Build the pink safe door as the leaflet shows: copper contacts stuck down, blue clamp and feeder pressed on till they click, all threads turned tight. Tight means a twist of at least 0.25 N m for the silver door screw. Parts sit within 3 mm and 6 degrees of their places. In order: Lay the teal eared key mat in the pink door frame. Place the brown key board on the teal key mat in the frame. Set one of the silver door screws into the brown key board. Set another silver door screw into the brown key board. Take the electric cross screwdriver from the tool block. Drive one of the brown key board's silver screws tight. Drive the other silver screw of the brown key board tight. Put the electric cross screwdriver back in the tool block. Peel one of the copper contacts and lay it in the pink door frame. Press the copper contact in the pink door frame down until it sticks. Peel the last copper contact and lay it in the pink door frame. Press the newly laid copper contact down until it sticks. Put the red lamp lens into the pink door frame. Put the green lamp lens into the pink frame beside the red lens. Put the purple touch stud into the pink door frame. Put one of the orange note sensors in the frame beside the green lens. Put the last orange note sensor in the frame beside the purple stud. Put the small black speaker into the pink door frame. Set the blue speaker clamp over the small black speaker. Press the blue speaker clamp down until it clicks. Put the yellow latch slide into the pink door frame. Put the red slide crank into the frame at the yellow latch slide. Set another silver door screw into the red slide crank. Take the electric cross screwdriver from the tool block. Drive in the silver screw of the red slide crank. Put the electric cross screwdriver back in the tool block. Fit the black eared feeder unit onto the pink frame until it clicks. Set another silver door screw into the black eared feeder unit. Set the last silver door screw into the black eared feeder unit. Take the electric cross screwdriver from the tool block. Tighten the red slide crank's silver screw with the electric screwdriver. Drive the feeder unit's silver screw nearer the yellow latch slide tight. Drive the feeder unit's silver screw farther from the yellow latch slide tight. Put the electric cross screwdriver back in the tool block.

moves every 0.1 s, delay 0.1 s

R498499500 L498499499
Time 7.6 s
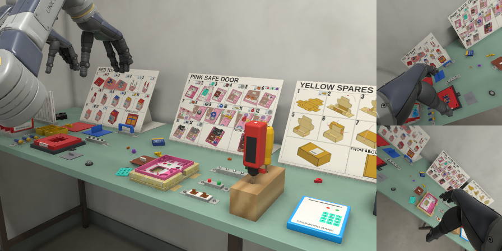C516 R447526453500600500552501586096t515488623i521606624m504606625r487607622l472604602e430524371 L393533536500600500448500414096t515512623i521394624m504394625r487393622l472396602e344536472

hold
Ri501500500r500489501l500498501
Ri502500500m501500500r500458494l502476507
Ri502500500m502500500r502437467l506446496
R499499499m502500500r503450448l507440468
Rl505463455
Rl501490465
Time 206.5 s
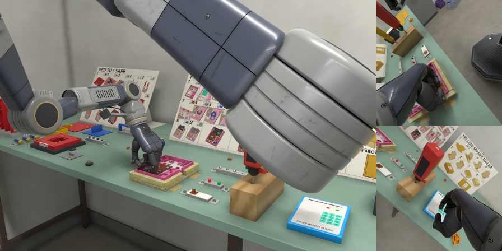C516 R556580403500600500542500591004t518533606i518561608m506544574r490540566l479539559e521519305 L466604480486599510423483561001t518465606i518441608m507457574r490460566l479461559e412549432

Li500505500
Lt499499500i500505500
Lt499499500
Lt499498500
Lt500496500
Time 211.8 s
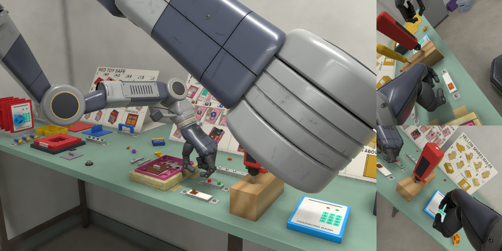C516 R556580403500600500542500591004t518533606i518561608m506544574r490540566l479539559e521519305 L506601455492599506418490557007t517468606i518436608m506457575r490460567l479461560e427544428

L494518492
L497514497
L499509500
L499504501
L499501500500500500500
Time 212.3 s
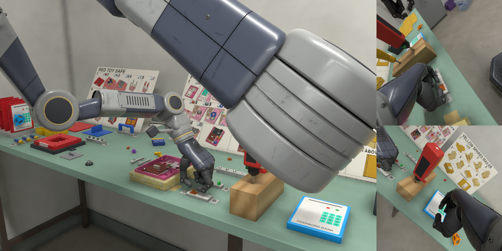C516 R556580403500600500542500591004t518533606i518561608m506544574r490540566l479539559e521519305 L504608453492599506418490557007t517468606i518436608m506457575r490460567l479461560e425545427

hold
hold
L499500500
L499501500
L499501500
L499501500499501500500
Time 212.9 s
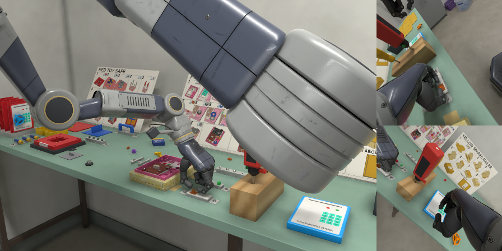C516 R556580403500600500542500591004t518533606i518561608m506544574r490540566l479539559e521519305 L504609453492599506419490557007t517468606i518436608m506457575r490460567l479461560e426545427

L499501500
L499500500500500500500
hold
hold
Lt500497500i500503500
Lt500496500
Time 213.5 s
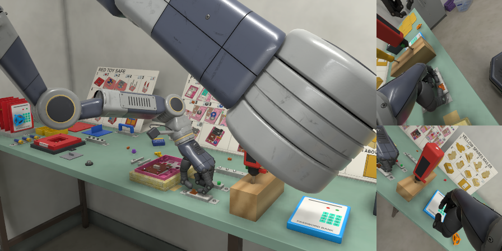C516 R556580403500600500542500591004t518533606i518561608m506544574r490540566l479539559e521519305 L505609453492599506419490558005t517467606i518437608m506457575r490460567l479461560e426544427

Li500503500
Lt500501500i500504500
Lt500504500
Lt500504500i500504500
Li500504500
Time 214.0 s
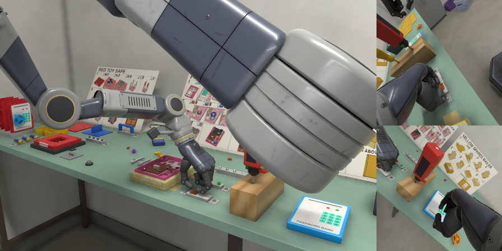C516 R556580403500600500542500591004t518533606i518561608m506544574r490540566l479539559e521519305 L505609453492599506419490558004t517468606i518441608m506457575r490460567l479461560e426544427

Li501504500
Li501504499
Li500500499
Lt500497499i500501498m500500499r500500498l500500499
Lt500497500i500502500m501500500r500500499l500499500
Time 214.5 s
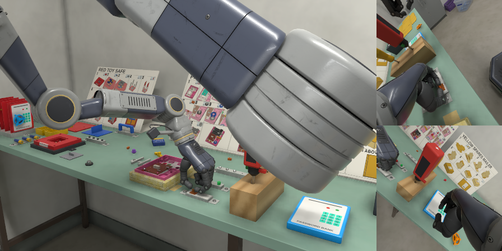C516 R556580403500600500542500591004t518533606i518561608m506544574r490540566l479539559e521519305 L505609453492599506419490558001t517467606i519445607m506457574r490460566l479461559e426544427

Lt500495500
Lt500499501i500500501
Lt500498499i500500499m500500499l500500499
Lt501496497i501503497m500500497r500500497l500500497
hold
Lt501495498i501505498m500500497r500500497l501500497
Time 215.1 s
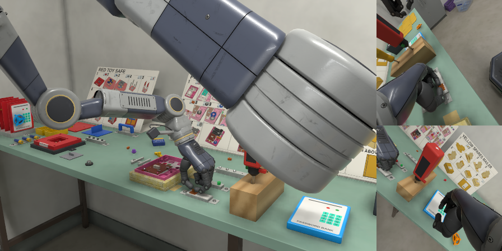C516 R556580403500600500542500591004t518533606i518561608m506544574r490540566l479539559e521519305 L505609453492599506419490558000t518466606i519445608m507457572r490460564l479460558e426544427

Lm500500497r500500497
Lm500500497l501499498
Lm500500497r500500497l500500498
hold
Lm500500497r500499497l500500498
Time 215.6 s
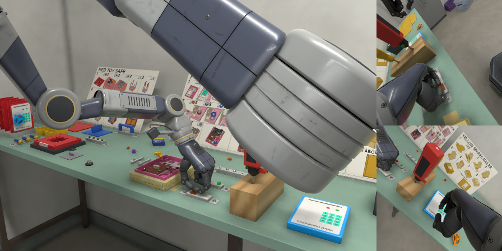C516 R556580403500600500542500591004t518533606i518561608m506544574r490540566l479539559e521519305 L505609453492599506419490558000t518466607i519446608m507457567r490460559l479460554e426544427

hold
Lm500500497l500499498
L498499499
L498498499m500499498r499499499
hold
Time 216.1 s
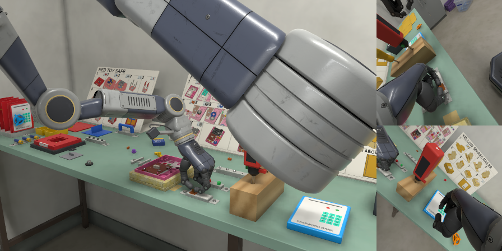C516 R556580403500600500542500591004t518533606i518561608m506544574r490540566l479539559e521519305 L504609453492599506419490558000t518466607i519446608m507456563r490459557l478459552e426544427

L499496500m500499499r500499499l500499499
L499494500
L499490500
L499485500r500498499
L497476501e502500497
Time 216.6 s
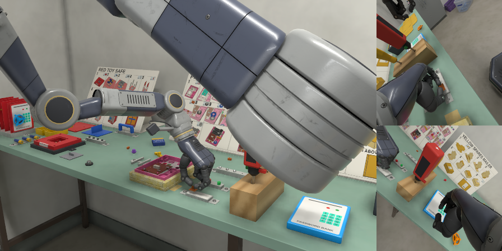C516 R556580403500600500542500591004t518533606i518561608m506544574r490540566l479539559e521519305 L504605453492599506419490558000t518466607i519446608m507455563r490458556l478458551e425545427

L493469503
L482471511
L471478519
L463489524
L460497526
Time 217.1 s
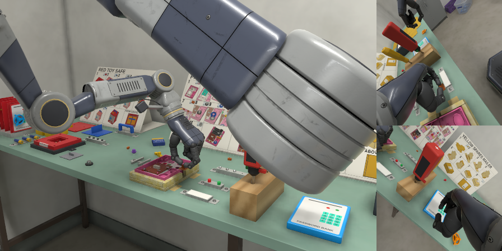C516 R556580403500600500542500591004t518533606i518561608m506544574r490540566l479539559e521519305 L491592462492600506419490558000t518466607i519446608m507455563r490457555l478458551e421547427

L459501527
L460502526
L463505524
L468508520
L480513513
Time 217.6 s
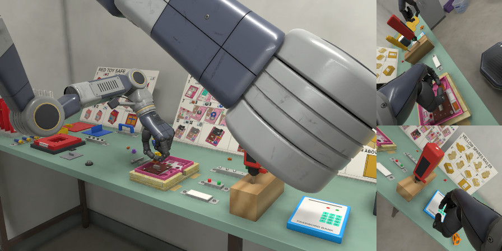C516 R556580403500600500542500591004t518533606i518561608m506544574r490540566l479539559e521519305 L473595475492600506419490558000t518466607i519446608m507455563r490457555l478458551e414549429

L491516505
L497515501
L499510499
L499506499
hold
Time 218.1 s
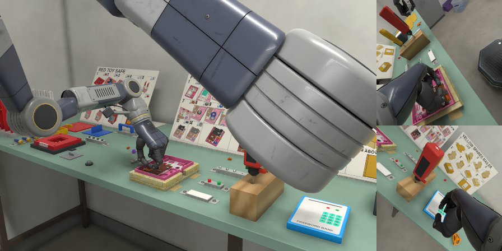C516 R556580403500600500542500591004t518533606i518561608m506544574r490540566l479539559e521519305 L472601476492599506419490558000t518466607i519446608m507455563r490457555l478458551e413550429

hold
hold
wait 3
L500502500500502500500
L500505499500504500500
L500506499500504500500
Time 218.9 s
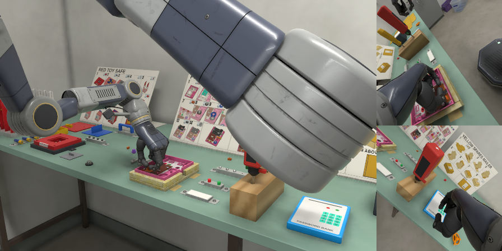C516 R556580403500600500542500591004t518533606i518561608m506544574r490540566l479539559e521519305 L472602475492599506421490560000t518466607i519446608m507455563r490457555l478458551e413549430

L499506500499504500500
L499503500
L499500500500501500500
hold
hold
L499501499500501500500
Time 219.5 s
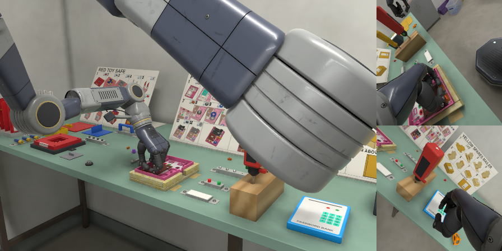C516 R556580403500600500542500591004t518533606i518561608m506544574r490540566l479539559e521519305 L472604475491599506423490563000t518466607i519446608m507455563r490457555l478458551e414549431

L499502499500503500500
hold
hold
hold
hold
Lt500498499i500503499
